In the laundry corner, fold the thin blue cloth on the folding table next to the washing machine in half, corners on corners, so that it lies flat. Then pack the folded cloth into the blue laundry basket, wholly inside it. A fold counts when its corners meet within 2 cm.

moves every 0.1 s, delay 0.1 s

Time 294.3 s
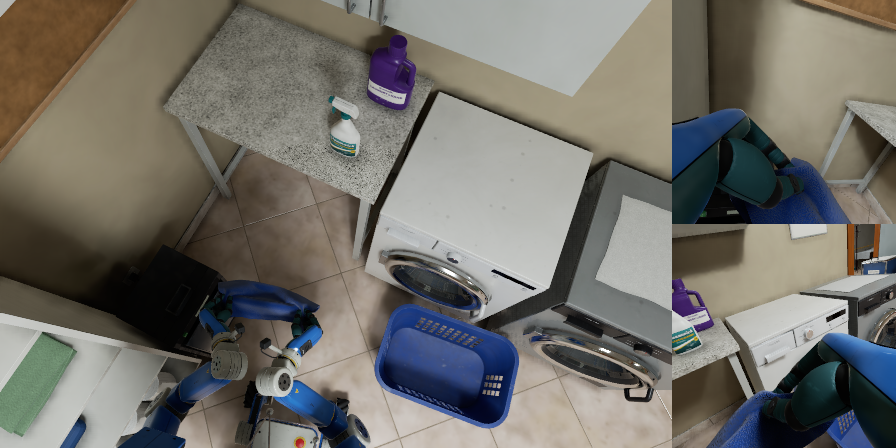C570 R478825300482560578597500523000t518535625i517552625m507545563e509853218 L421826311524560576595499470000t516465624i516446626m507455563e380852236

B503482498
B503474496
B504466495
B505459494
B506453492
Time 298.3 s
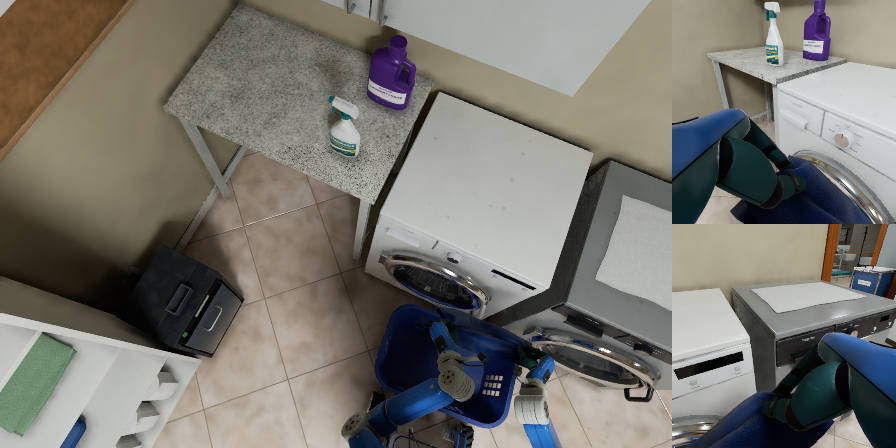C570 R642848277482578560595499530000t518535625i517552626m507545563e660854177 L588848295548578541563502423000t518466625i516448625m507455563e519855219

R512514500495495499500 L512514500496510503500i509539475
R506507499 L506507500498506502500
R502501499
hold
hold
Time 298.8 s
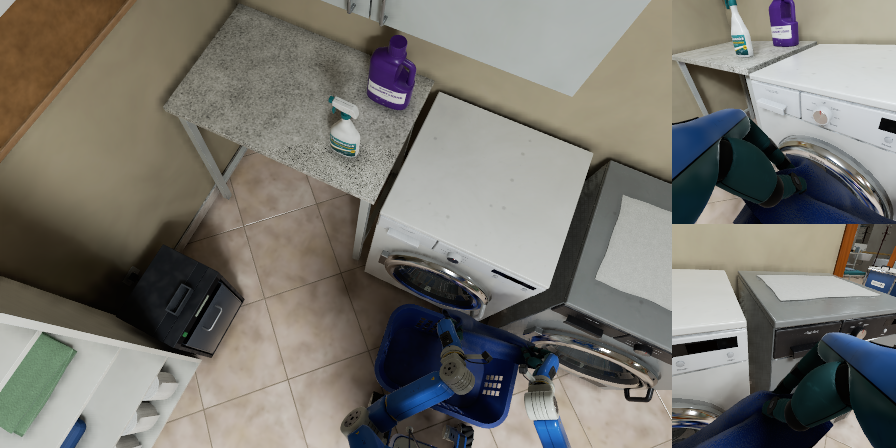C570 R647855277479582553593500536000t518535625i517552625m507545563e664853174 L593855295548583529551501414000t519466625i517448626m507455563e519855222

hold
hold
R499499499
hold
R499499499
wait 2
R499499500 L499500499
R499502500e501503501 L499503499e498503502
R500507499e501508501 L500507499e499508502
R500513499e501514501 L500512499e500514502
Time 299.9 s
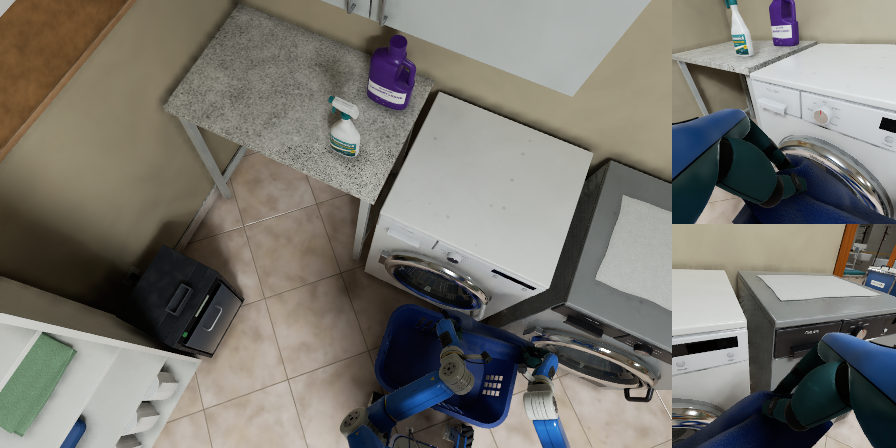C570 R646856277480582553593500536000t518535625i517552625m507545563e664853174 L593856295548583529552500414000t519466625i517448626m507455563e518855222

R500517499e500519501 L500517499e500519501
R500522499e500522500 L500522499e500522500
R500525499e499523498 L500525500e499523499
R500526499e499523498 L499526499e499523498
R499524499e499523499 L499524499e499523499
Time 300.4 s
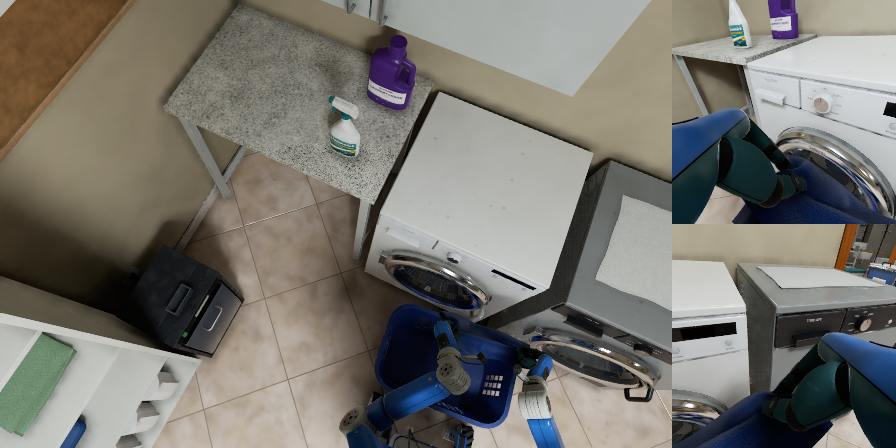C570 R647866277480582553593500536000t518535625i517552625m507545563e664863173 L593866295548583529552500414000t519466625i517448626m507455563e518865222

R499522499e500522500 L500521499e500522500
R499520499e500521501 L500520500e500521500
R500519499e500521501 L500519499e501521501
R500520499e500521501 L500520499e500522500
R500519500e500521501 L500519499e500521501
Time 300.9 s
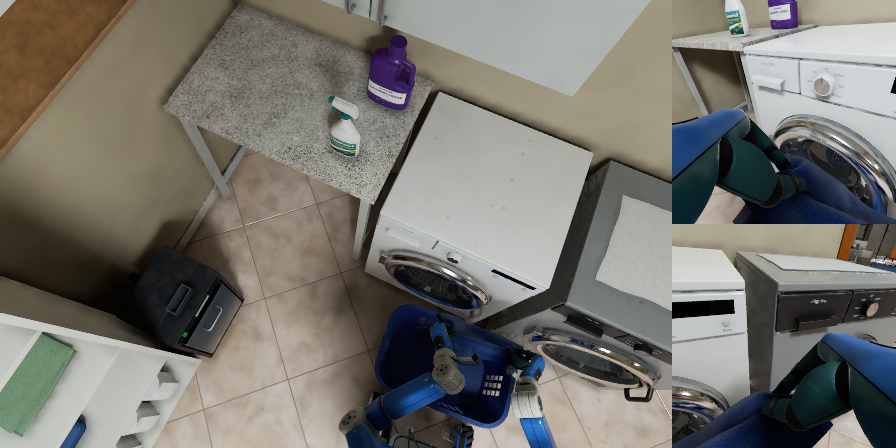C570 R647880277480582553593500536000t518535625i517552625m507545563e664877173 L593879295548583529552500414000t519466625i517448626m507455563e518878221

R500519500e500521502 L499519500e500521501
R500519499e500521501 L499520499e500522501
R499520499e501522501 L500520499e500522501
R500521499e500522501 L500521499e500522500
R500521499e500522500 L500521500e500522500
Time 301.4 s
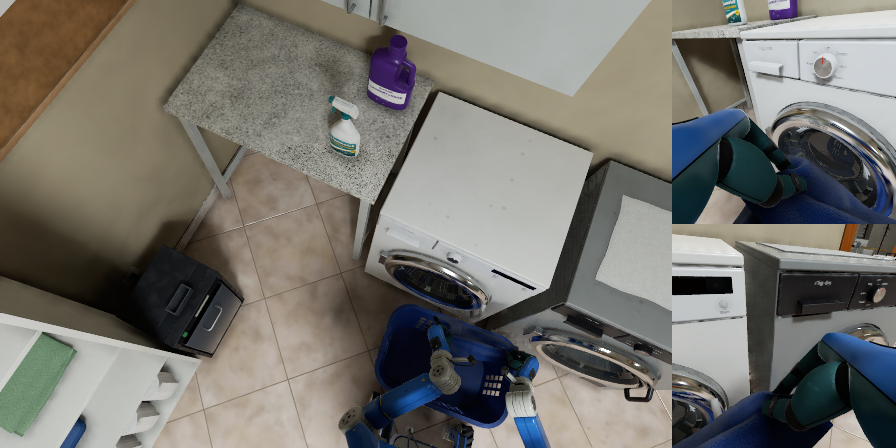C570 R647889277480582553593500536000t518535625i517552625m507545563e664886173 L593890295548583529552500414000t519466625i517448626m507455563e518887221

R500520499e500521501 L500520499e500522500
R499519499e500521501 L500519499e500521501
R499520499e500521501 L500520499e500521500
R500520499e500521501 L499520500e500521500
R500521500e500521500 L499520499e500522500
